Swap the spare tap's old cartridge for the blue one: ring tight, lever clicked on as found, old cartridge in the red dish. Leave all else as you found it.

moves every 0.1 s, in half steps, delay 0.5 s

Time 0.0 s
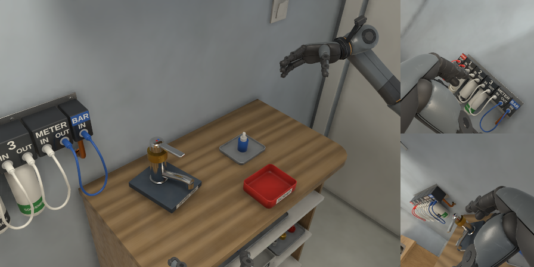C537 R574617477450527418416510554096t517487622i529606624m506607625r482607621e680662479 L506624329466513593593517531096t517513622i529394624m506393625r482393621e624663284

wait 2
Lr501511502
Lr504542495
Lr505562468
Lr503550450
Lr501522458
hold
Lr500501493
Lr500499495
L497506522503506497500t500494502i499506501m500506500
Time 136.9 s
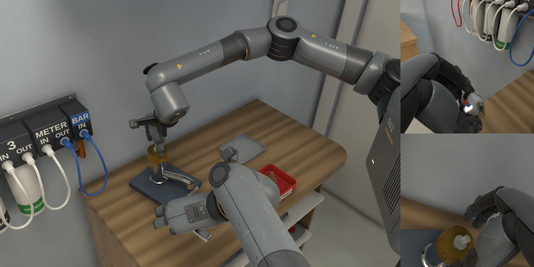C537 R473661447499600500470500595065t516506623i527587625m506587625r484588621e554592470 L489653378477581554592500539033t516478623i526429624m506430625r486457557e550606278

hold
hold
hold
R500500500
Rt501505500i500497500m500497500r500497500
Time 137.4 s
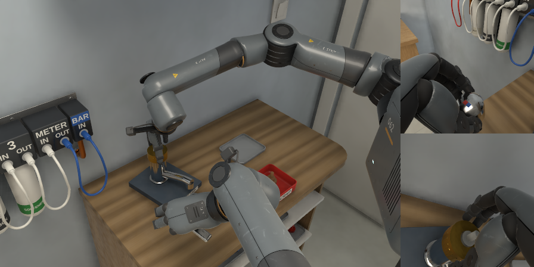C537 R473667447500600500473500596065t516506623i527587625m506587625r484588621e553595468 L489653378477581554592500539033t516478623i526429624m506430625r486457557e550606278

Rt501511500i499492500m500492500r501492500
Rt500514500i499488500m500488500r501488500
Rt500512500i499488500m500488500r501488500
Rt500507500i500496500m500498500r500496500
Rt502527495i499487498m500494498
Rt504544486i498477495m500489496
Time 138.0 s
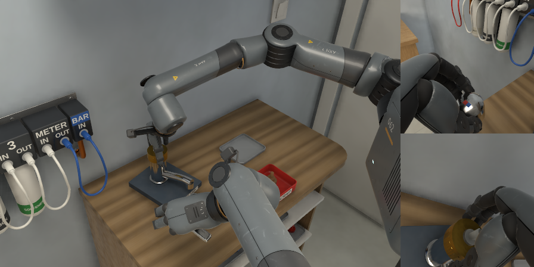C537 R473668447500600500473500596060t517509623i527585625m506586625r484586621e553596468 L489653378477581554592500539033t516478623i526429624m506430625r486457557e550606278

Rt505547483i498473493m500486496
R500500500500496500500t505547482i498470492m500482496r500499500
R501500503500484500500r500497500
R501498503499470502500 Lt507455480
R499500502499456502500
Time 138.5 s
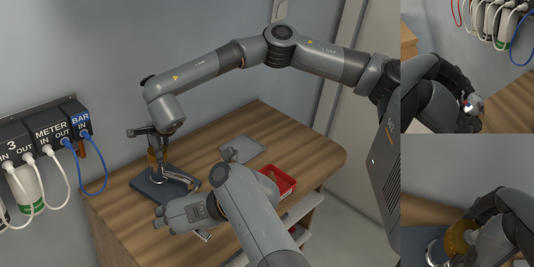C537 R473668447500600500473500596049t517515624i527580625m506581625r485576621e553596468 L489653378477581554592500539033t516478623i526429624m506430625r486457557e550606278

R499500502500446500500
R499500502500442500500
R499500502499446502500
R499498502499468502500
R499498502500488500500
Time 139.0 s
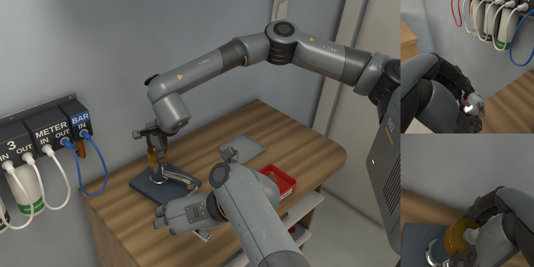C537 R473668447500600500459500591048t517517624i527581625m506581625r485573621e554595471 L489653378477581554592500539033t516478623i526429624m506430625r486457557e550606278

hold
hold
Rt506537489i498477495m500486497
R500496500t502513498i499492499m500495499
Rt500499500i500501500m500501500r500501500
